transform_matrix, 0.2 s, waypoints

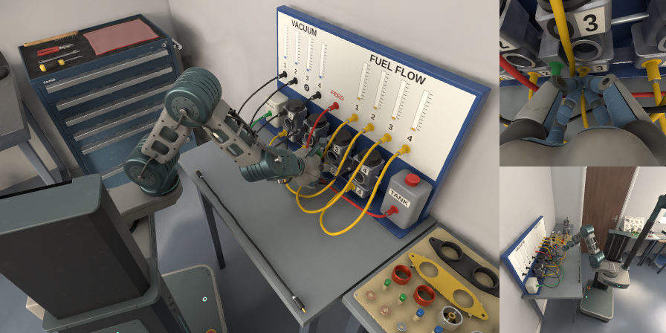R 79 -638 62, 41 -66 -63, -67 25 -70, 5, tips 0 -8 159, 11 0 160, 0 16 157, -15 0 157. Base. Camera -591 -283 800, 70 -14 -70, -26 -96 -7
matrix: -0.619 -0.671 0.409 0.079 -0.709 0.253 -0.658 -0.638 0.338 -0.697 -0.633 0.062; gripper: 0.005; thumb: 0.000 -0.008 0.159; index: 0.011 0.000 0.160; middle: 0.000 0.016 0.157; ring: -0.015 0.000 0.157
base: 0.000 0.000 0.000

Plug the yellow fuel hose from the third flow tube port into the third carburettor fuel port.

matrix: -0.618 -0.669 0.414 0.086 -0.710 0.248 -0.659 -0.652 0.338 -0.701 -0.628 0.063; gripper: 0.000; thumb: 0.000 0.001 0.154; index: -0.003 0.000 0.153; middle: 0.000 0.009 0.154; ring: -0.009 0.000 0.154
